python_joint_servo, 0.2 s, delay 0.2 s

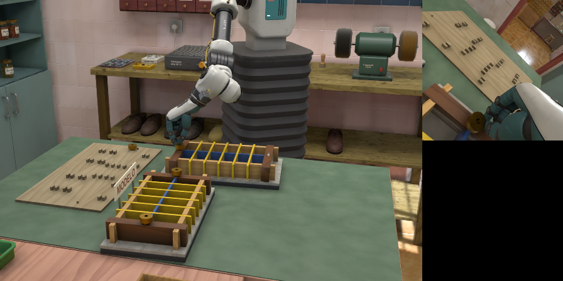R joints 37 16 55 -25 -98 97, 498 -480 85, 0 0 -100, -33 -94 0, 0, tips 17 46 123, 24 56 126, 6 47 123, -10 40 66, -21 39 59. Torso joints 441. Base. Camera 2012 -786 640, -91 25 -34, 26 97 0
arm.servo_j([0.652, 0.272, 0.953, -0.430, -1.714, 1.687])
arm.gripper.move(0.000)
arm.move_thumb(0.017, 0.046, 0.123)
arm.move_index(0.024, 0.056, 0.126)
arm.move_middle(0.006, 0.047, 0.123)
arm.move_ring(-0.010, 0.040, 0.066)
arm.move_little(-0.021, 0.039, 0.059)
torso.move(0.441)
base.move(0.000, 0.000, 0.000)

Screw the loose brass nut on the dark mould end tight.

arm.servo_j([0.783, 0.261, 0.729, -0.422, -1.765, 1.916])
arm.move_thumb(0.020, 0.075, 0.105)
arm.move_index(0.020, 0.038, 0.117)
arm.move_middle(0.005, 0.033, 0.114)
arm.move_ring(-0.010, 0.040, 0.062)
arm.move_little(-0.020, 0.040, 0.055)
base.move(0.000, 0.000, -0.001)
